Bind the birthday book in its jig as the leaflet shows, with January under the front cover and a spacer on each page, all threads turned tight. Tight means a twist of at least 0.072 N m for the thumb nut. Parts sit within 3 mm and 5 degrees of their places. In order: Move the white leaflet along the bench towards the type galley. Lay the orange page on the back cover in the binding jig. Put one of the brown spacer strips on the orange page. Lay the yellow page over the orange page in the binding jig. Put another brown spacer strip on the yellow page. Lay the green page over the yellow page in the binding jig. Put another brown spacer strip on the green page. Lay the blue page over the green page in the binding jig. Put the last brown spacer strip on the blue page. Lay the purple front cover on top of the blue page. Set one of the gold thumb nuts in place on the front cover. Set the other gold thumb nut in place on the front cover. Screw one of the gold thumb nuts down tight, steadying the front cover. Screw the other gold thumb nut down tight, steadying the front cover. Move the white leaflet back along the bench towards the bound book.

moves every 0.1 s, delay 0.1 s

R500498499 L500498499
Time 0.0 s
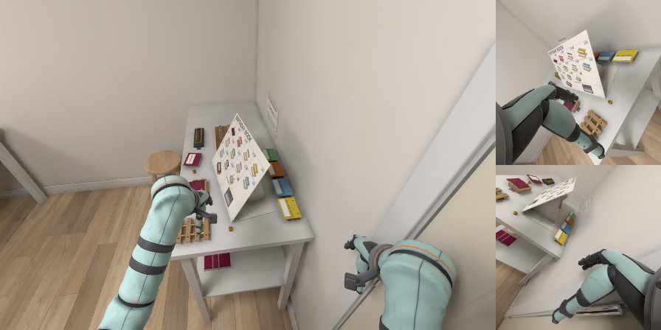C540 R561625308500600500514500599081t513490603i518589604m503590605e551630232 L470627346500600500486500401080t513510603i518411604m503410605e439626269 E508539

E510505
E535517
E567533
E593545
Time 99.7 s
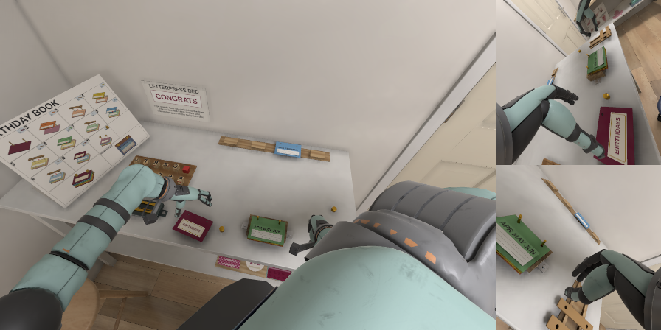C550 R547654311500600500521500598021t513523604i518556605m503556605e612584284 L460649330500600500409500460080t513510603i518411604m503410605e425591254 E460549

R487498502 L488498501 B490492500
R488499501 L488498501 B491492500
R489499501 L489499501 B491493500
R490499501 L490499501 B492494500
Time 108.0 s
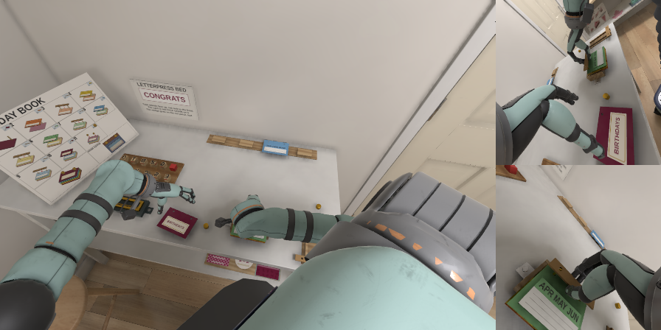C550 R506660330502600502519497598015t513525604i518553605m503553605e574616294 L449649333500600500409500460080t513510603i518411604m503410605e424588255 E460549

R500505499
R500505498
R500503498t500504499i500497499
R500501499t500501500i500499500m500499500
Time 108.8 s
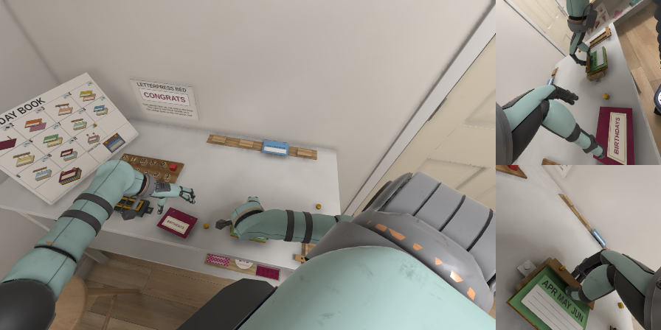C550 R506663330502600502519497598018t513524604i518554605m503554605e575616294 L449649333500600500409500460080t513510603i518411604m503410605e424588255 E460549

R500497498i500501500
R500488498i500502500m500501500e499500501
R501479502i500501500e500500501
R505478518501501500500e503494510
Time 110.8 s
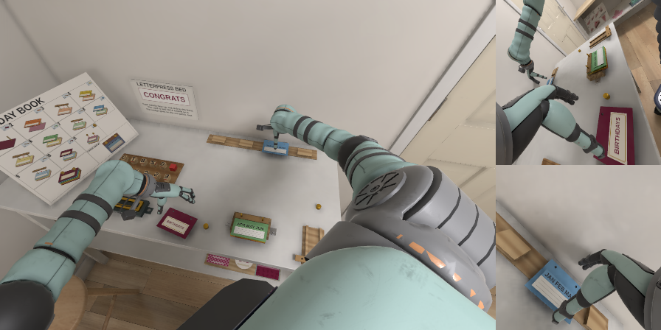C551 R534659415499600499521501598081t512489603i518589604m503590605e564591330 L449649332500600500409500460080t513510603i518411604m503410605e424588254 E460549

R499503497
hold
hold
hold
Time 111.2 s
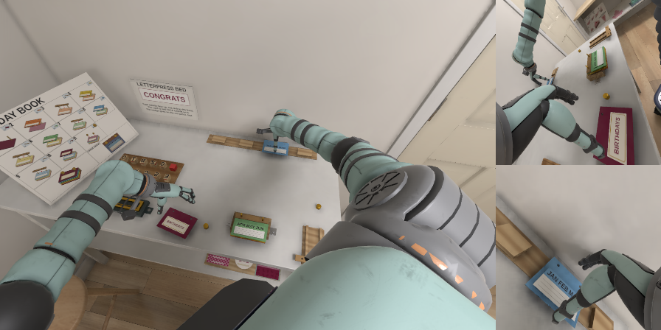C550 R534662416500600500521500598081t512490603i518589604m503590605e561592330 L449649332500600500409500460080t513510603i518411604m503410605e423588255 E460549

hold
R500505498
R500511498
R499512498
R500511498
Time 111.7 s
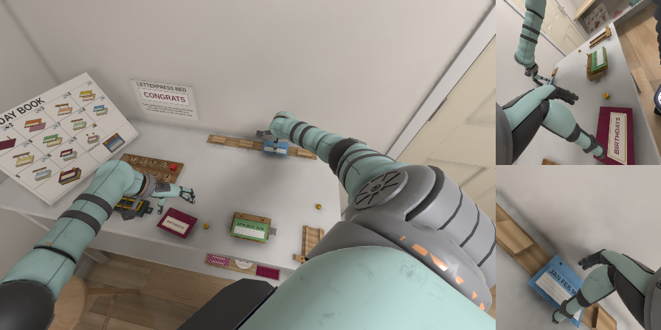C550 R534666416500600500521500598081t512490603i518589604m503590605e558594330 L449649332500600500409500460080t513510603i518411604m503410605e424588255 E460549

R500510498
R500506498
R500502498
hold
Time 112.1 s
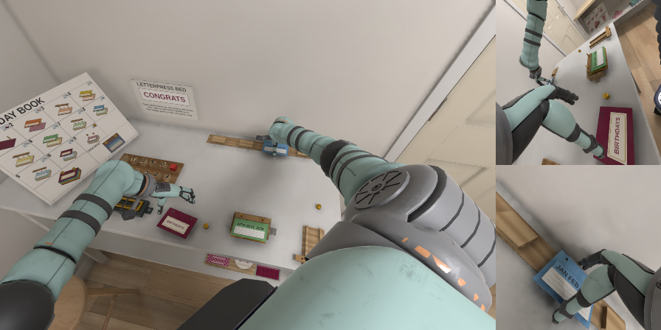C550 R534670416500600500521500598081t512490603i518589604m503590605e555595330 L449649332500600500409500460080t513510603i518411604m503410605e424588255 E460549

hold
Rt500502501i500495501m500497500
Rt500508501i500489501m500491500
Rt500511501i500493501m500488500
Rt500511501i500495500m500490500
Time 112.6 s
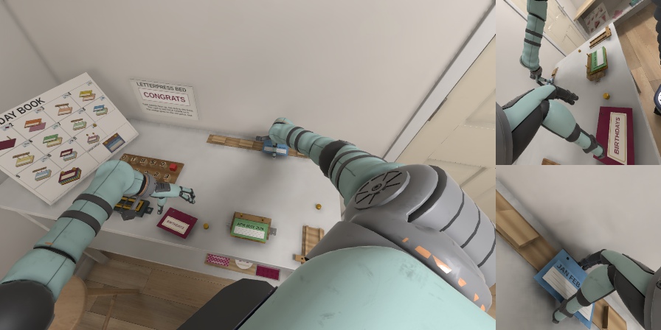C550 R534671416500600500521500598078t512493604i517581606m503585605e555595330 L449649332500600500409500460080t513510603i518411604m503410605e424588255 E460549

Rt500500501i500501500
Ri500497500m501500500
Rt500499500i500496501
R500495498t500503501i500495500m500499500
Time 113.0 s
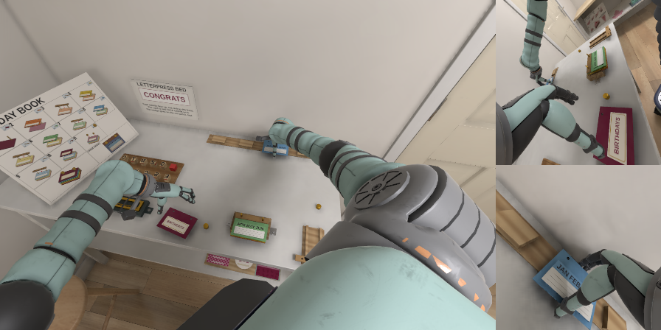C550 R534671416500600500521500598073t512494605i517580605m504579605e555595330 L449649332500600500409500460080t513510603i518411604m503410605e424588255 E460549

R500492498t500504501i500497500
R500487498
R500482498t500504501m500498500
R500480498
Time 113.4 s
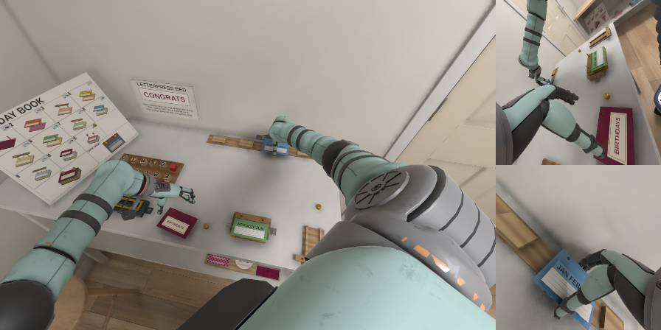C550 R534667416500600500521500598072t512495605i518579605m503579605e559594330 L449649332500600500409500460080t513510603i518411604m503410605e424588255 E460549

R500481498
R500487499
hold
hold
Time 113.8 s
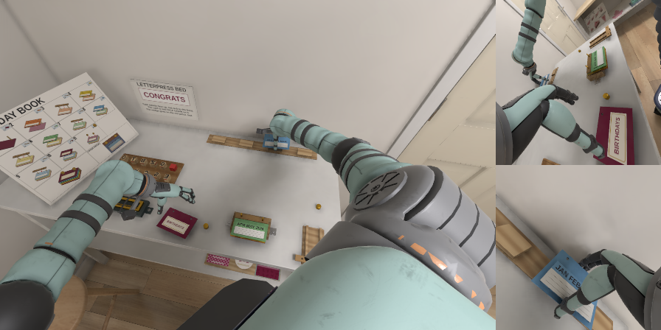C550 R534661416500600500521500598071t512495605i518579605m504577605e562592330 L449649332500600500409500460080t513510603i518411604m503410605e424588255 E460549

hold
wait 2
R500497497
hold
hold
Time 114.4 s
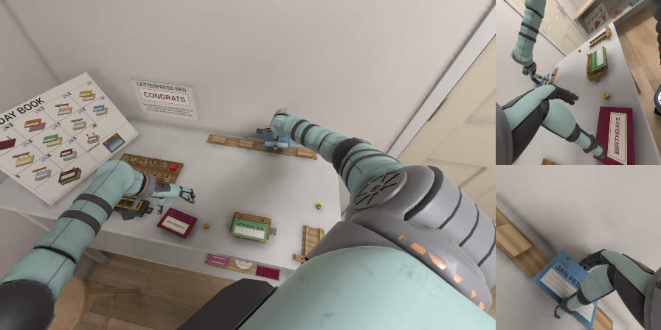C550 R534661416500600500521500598071t512495605i518579605m504577605e562592330 L449649332500600500409500460080t513510603i518411604m503410605e424588255 E460549

hold
R500487497499500501500
R498478491497500503500
R493479474497500504500e527494494
R488484456497500504500
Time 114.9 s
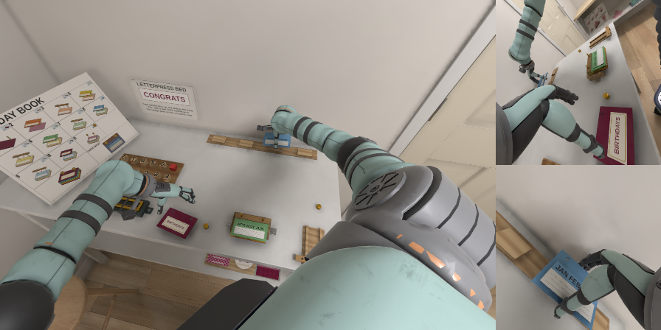C551 R534657414498600498521503598071t512495605i518579605m504577605e566591329 L449649332500600500409500460080t513510603i518411604m503410605e424588254 E460549

R485491444497500504500i500496501
R483496440497501504500
R481499438
R481499438
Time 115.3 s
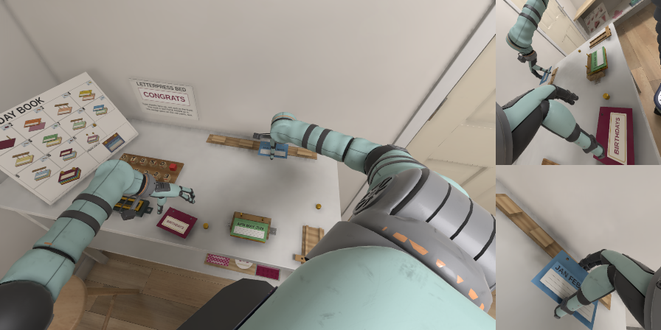C550 R526653389491599494522507597071t512495605i518579606m504577605e581593319 L449649332500600500409500460080t513510603i518411604m503410605e423588255 E460549

R481499439
R481499438
R481499438e501516481
R481499438e497519480
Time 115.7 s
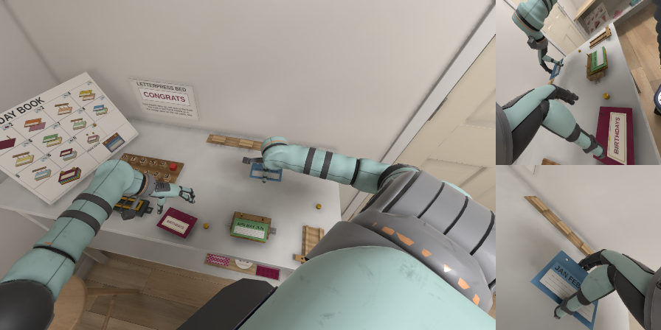C550 R518653363491599494522507597071t512495605i518579606m504577605e585599311 L449649332500600499409500460080t513510603i518411604m503410605e424588255 E460549

R481500437499501500500e493524477
R481500438e489527473
R481500441e486527471
R483503447e486524471
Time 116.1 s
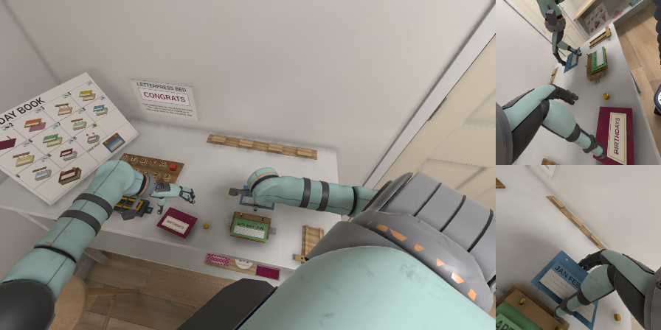C550 R509653337491599494523508597071t512495605i518579606m504577605e581610299 L449649332500600500409500460080t513510603i518411604m503410605e424588255 E460549

R489509464e490516480
R494513481e495507492
R498509492e498502498
Re499500500
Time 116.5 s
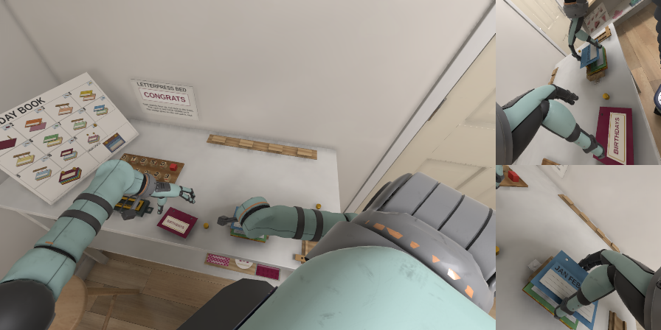C550 R505657324491599494523508597071t512494605i518579606m504577605e578614294 L449649333500600500409500460080t513510603i518411604m503410605e424588256 E460549

hold
hold
hold
R500500499501501502500
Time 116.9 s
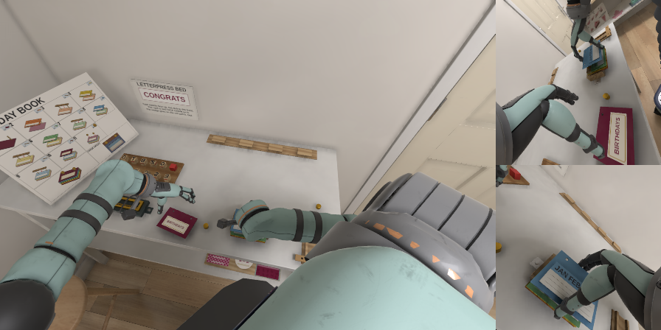C550 R505658323491599494523508597071t512494605i518579606m504577605e578614294 L449649332500600500409500460080t513510603i518411604m503410605e424588255 E460549

R500502499501501503500
R501503499501500502500
R501503499
R500502499
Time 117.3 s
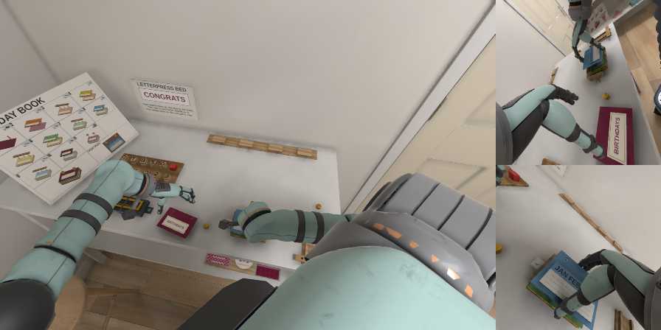C550 R505660323488599495523508597071t512494605i518579606m504577605e579613294 L449649332500600500409500460080t513510603i518411604m503410605e424588255 E460549

R500502499
hold
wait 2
R500499499
R500500499t501503501i500498500
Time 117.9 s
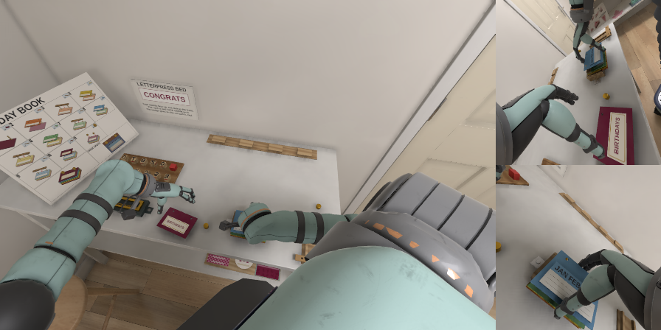C550 R505661324488599495523508597071t512495605i518579606m504577605e580613294 L449649332500600500409500460080t513510603i518411604m503410605e424588255 E460549

Rt500501500i500499500
Rt500499500i500501500m500501500
Rt500499500i500501500m500502500
Rt500498499i500502500m500503500
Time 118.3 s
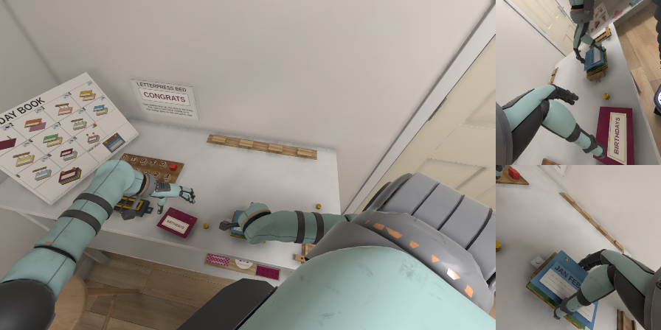C550 R505661324488599495523508597073t512493604i518580605m504577605e580613294 L449649332500600500409500460080t513510603i518411604m503410605e424588255 E460549

Rt500498499i500503500m500503500
Rt500497499i500508499m500508500
Ri500507499m500510500
Ri500506499
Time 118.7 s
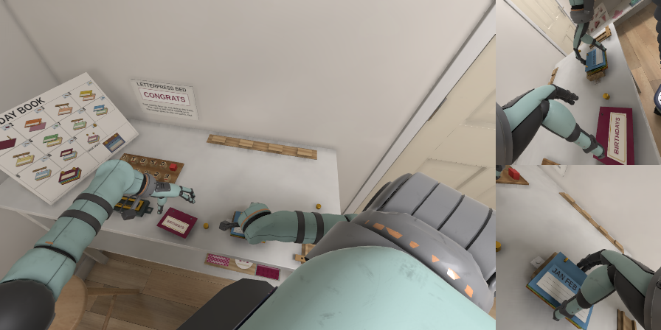C550 R505661324488599495523508597078t512492604i518583605m504581605e580613294 L449649332500600500409500460080t513510603i518411604m503410605e424588255 E460549

Rt500499500
hold
hold
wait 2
R500497499
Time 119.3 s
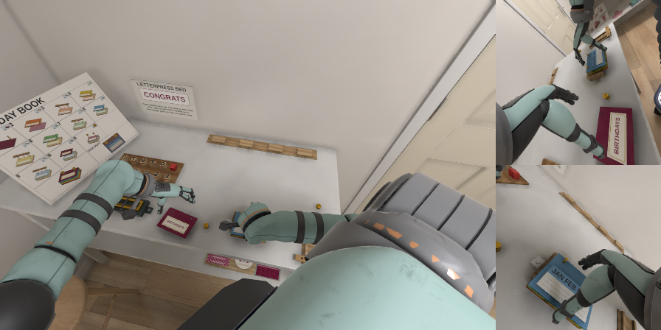C550 R505661324488599495523508597081t512490603i518589604m503589605e580613294 L449649332500600500409500460080t513510603i518411604m503410605e424588255 E460549

R500489499
R503481497
R517481489e518491494
R533486481500499500500e534480492
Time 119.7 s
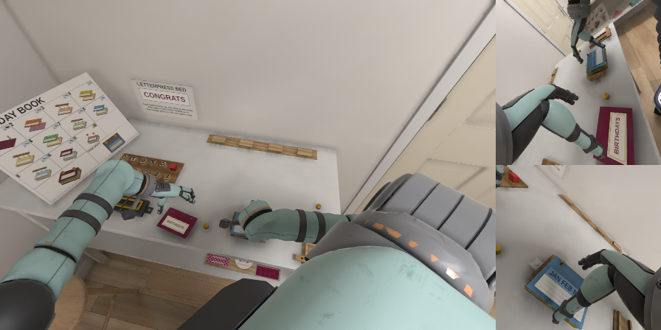C550 R507656323488599495523508597081t512490603i518589604m503589605e583612292 L449649332500600500409500460080t513510603i518411604m503410605e424588255 E460549

R542493476501498498500e540474489
R546498473502499496500t500503501i500497501m500497500e539471487
R544502474502499495500t500508501i500492501m500491500e535469488
R541505476502499495500t500512501i500489501m500488500e529470490
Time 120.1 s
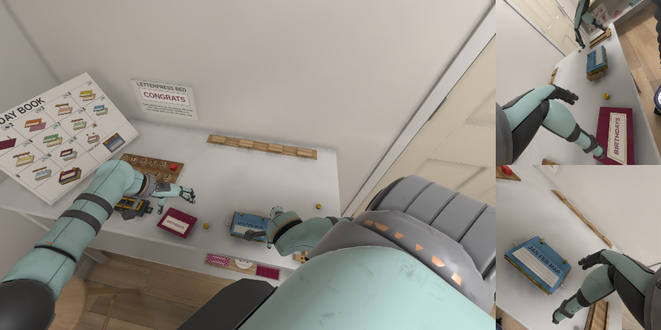C550 R525654312491600496521505598081t512491604i518588605m503588605e600599287 L449649333500600500409500460080t513510603i518411604m503410605e424588255 E460549

R537508478502500495500t500513500i500488500m500488500e523474491
R533510480502500495500t500511500i500489500m500488500e517479492
R532511481502500496500t500511500i500489500m500488500e515480493
R531511482501500497500t500513500i500488500m500488500e513480495
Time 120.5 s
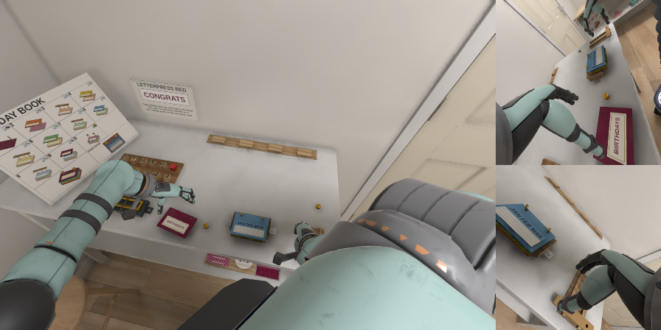C550 R542658304498600499521501598056t512505605i518573605m504573605e609589284 L449649333500600500409500460080t513510603i518411604m503410605e424588256 E460549

R526509485t500513500i500489500m500488500
R519506489t500511500i500489500m500489500e508487494
R510503494t501501500i500498500m500499500e505494494
Rt501503499i500496499m500498499
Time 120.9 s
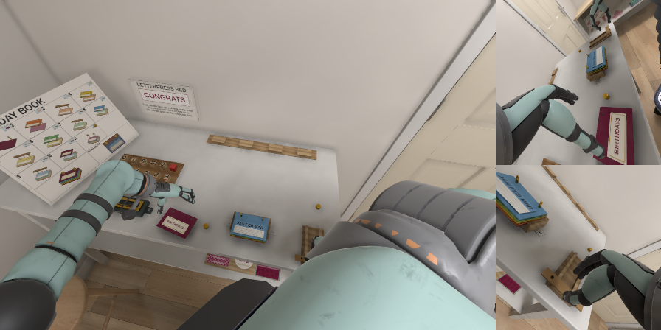C550 R551662298500600500521500598031t512518605i518561606m504561605e612584282 L448649333500600500409500460080t513510603i518411604m503410605e424588256 E460549

Rt500502500i500497500m500497500
Ri500497500m500498500
Rt500503500i500498500m500499500
Rt500500499
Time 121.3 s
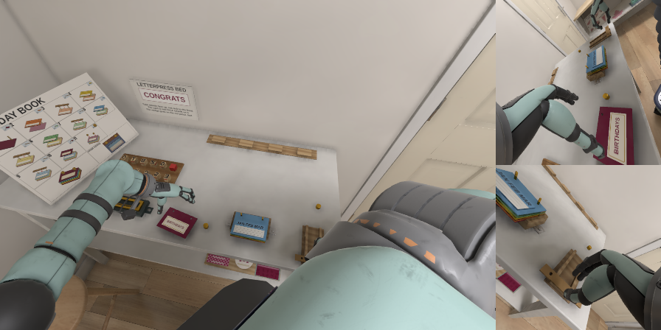C550 R552662298500600500521500598024t513521605i518557605m504558605e612583281 L449649333500600500409500460080t513510603i518411604m503410605e424588255 E460549

R500499499t500504499i500497499m500498499
Rt500501500i500499500m500498500
Rt500502500i500499500m500499500
Rt500502500i500499500
Rt500499500i500501500
hold
R499502499
R498508500
